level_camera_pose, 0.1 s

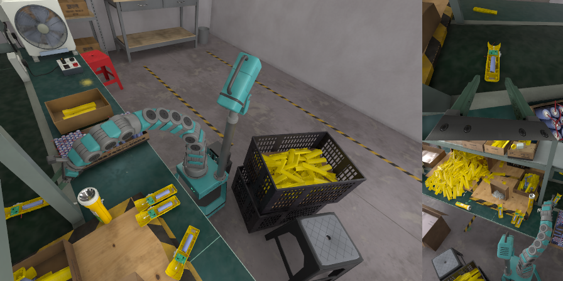R -572 752 400, -66 66 -36, -48 0 88, 58. Camera 829, 7 72 69, 100 -9 0
R357688350434566464452500588058

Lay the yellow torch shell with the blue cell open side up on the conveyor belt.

R359684351434566464452500588058
